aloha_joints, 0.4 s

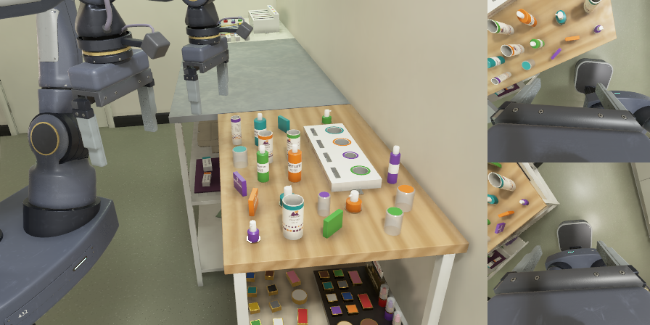R joints -48 30 1 73 -13 92 50, 373 55 310, 0 0 -100, 0 -100 0, 110. L joints 9 -4 -2 97 -20 84 -8, 344 359 263, 0 0 -100, 0 -100 0, 110. Torso joints 503. Base. Camera 776 -371 564, -39 79 -48, 91 42 -5
[0.151, -0.068, -0.027, 1.695, -0.348, 1.458, -0.148, 1.00, -0.841, 0.522, 0.011, 1.281, -0.233, 1.607, 0.874, 1.00, 0.503, 0.000, 0.000, 0.000]

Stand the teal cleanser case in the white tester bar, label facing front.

[0.152, -0.068, -0.028, 1.695, -0.347, 1.458, -0.150, 1.00, -0.842, 0.523, 0.011, 1.280, -0.233, 1.608, 0.875, 1.00, 0.503, 0.004, 0.111, -0.212]
